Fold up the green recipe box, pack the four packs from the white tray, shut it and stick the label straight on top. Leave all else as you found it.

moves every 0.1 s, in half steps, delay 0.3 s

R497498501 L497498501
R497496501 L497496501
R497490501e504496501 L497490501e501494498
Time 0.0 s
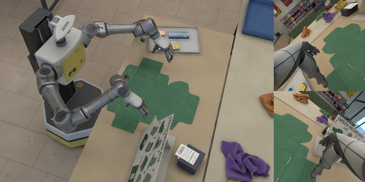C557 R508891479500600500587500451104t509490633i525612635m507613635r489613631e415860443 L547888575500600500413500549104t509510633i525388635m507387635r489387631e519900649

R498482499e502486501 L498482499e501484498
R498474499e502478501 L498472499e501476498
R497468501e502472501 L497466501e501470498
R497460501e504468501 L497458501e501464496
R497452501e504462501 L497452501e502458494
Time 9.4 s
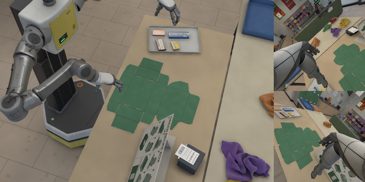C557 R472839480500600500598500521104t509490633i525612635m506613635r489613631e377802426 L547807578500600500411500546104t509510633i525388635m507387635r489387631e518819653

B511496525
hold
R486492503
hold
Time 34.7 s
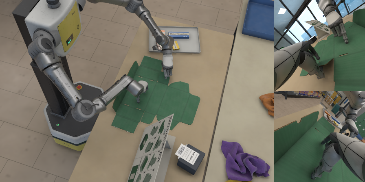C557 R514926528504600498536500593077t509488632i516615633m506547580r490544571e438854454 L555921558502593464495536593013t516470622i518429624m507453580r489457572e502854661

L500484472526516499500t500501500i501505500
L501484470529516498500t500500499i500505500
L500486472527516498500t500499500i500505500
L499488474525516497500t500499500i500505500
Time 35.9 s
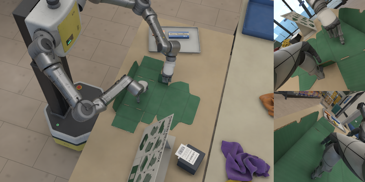C557 R515926528505600498536500593077t509488632i516615633m506547580r490544571e438854454 L554916548500600500520500598005t516470622i520445623m507453580r489457571e514841641

Lt502476490i504520486m500500497r500500497
Lt502476490m500500497r500500497
Lt502476490m500500497r500500497
Lt502476489i505521484m500500497r500499497
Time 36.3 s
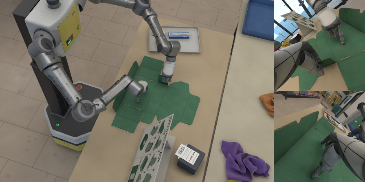C557 R515926528504600498536500593077t509488632i516615633m506547580r490544571e438854454 L554916548500600500520500598000t518463621i521449620m507453575r489456567e514841641

Lt502476489m500500497r500499497
Lt502476489m500500497
L497500503t502476489m500499497r500499498
L484492507500500496500t502476489
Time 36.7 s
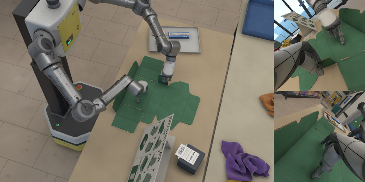C557 R515926528505600498536500593077t509488632i516615633m506547580r490544571e438854454 L554916548500600499520501598000t518463621i521449621m507453572r489456563e514841641

L472486511499500491500t502476489r500499499
L464484516500500489500t502476489r500498499
L459488516500500489500t502476489
Ri503498500 L457492516497498490500t502476489i505522483e492494542
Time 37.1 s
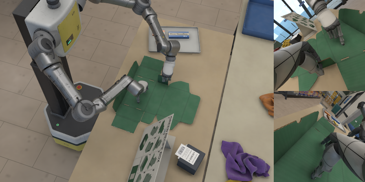C557 R515926528504600498536500593077t509488632i516615633m506547580r490544571e438854454 L553914549503600499520501598000t518463622i520449621m507452568r489455561e514841645

L457496516497498490500t502477489
Ri502497500 L457502516499500491500t502477488i505522482
L457508516499500491500t502477489
Ri501497500 L457514516499500491500t502477489
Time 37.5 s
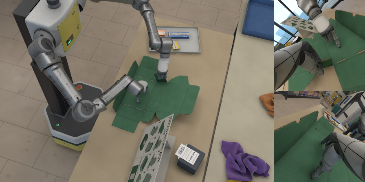C557 R514926528504600498535500594077t509488632i517615633m506547580r490544571e438854454 L546911551511599497519501598000t518462622i520448622m507452568r489453560e512839654

L457518516499500491500t502477489
L460522514499500491500t502477489
L463528513499500491500t502477489
L464532514499500491500t501477490
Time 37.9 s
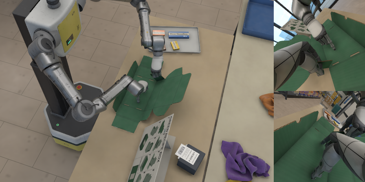C557 R514926528504600498535500594077t509488632i517615633m506547580r490544571e438854454 L538912554519598496520500598000t518462621i521448621m507452568r489453560e508843661

L472530513498498493500t502477490
L484522507t501477490
Ri501497500 Lt501477490
L500508500502500501500t501477490
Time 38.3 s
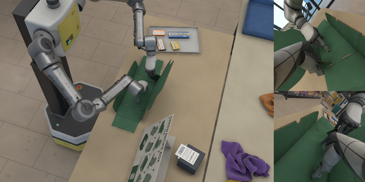C557 R514926528504600498535500594077t509488632i517615633m506547580r490544571e439854454 L531915556526596494520500598000t518462621i521448621m507452568r489453560e502849666

Lt501477490
L500510500t501477490
L500514500t501477490
L499520502t501477490
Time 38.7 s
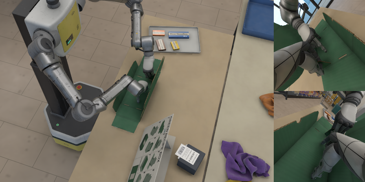C557 R514926528504600498535500594077t509488632i517615633m506547580r490544571e439854454 L530917557528596494520501598000t518462621i521449621m507452568r489453560e502850666

Ri501497501 L502522501t501477490
L504522501t502477490
Lt502477490i505521484
Lt502476491
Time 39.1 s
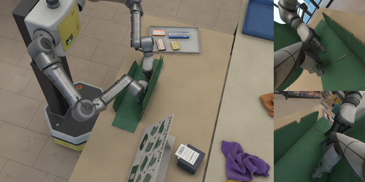C557 R514926528505600498535500594077t509488632i516615633m506547580r490544571e439854454 L529918557528596494520501598000t518463621i521449620m507452568r489453560e501851666

Lt502476491
Lt502476491i505520485
R501498498499500502500t501510503i500495502 L508516501t502476491
R498490495499502504500t502512502i500491502 L509518499t502476491
R492482486500506504500t502512501i501489502 L506522500t502475490i504519486
R481466467504510501500t501509500i500489501 L501524503t502475490
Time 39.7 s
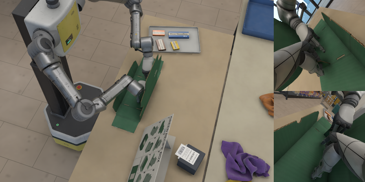C557 R514926528505600498535501594076t509489632i516615633m506547580r490544571e439854454 L529919557528596494520501598000t518463621i521449620m507452568r489453560e501852666

R474456445507514498500t501509498i500490500 L500526504t502475490
R470458422509520499500t502509495i500490497 Lt502475491
R467464408511524498500t502510492i500490494 L500528504t502476491
R463468402511526498500t502510490i500490491 Lt502475491
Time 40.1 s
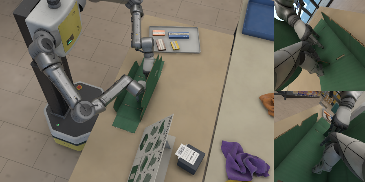C557 R512920523503600499539500592054t511504634i516601636m506547580r490544571e433851447 L530919556528596494520501598000t518463620i521449620m507452568r489453560e501852666

R461472401511526498500t501504495i500495495 L500530504t502475491i504519487
R464480400511526498500t501503496i500495495 Lt502475491
R464492400512526496500t499502502i500497500 Lt502475491
R464508400510526495500t501514500i502484497m500500497r500500498 Lt502475491
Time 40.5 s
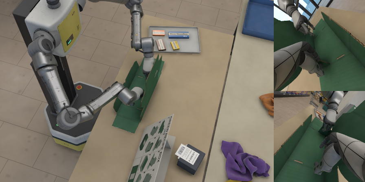C557 R505913505506600506555492583034t514517625i516587628m506547580r490544571e415846434 L530919556528596494520500598000t518464620i521450619m507452568r489453560e501852665

R464520400507526494500t500499501i500499498m501500500r499500500 L500530504t502475491
R467530403507524494500t500499499i500501500m500500501 Lt502475491
R471540416507522494500t499495498i499507499r500500501 Lt502475491
R478556436504516495500t500498498 Lt502475491
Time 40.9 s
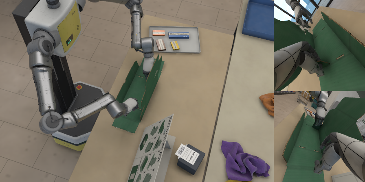C557 R497912484511599512569484571021t515524625i517576625m506547579r490544570e396841428 L530919556528596494520500598000t518464620i521450619m507452568r489453560e501852665

R484558457501510496500 Lt502475491
R492536482501506498500e497508503 Lt502475491
R499512497 Lt502475491
Lt502475491
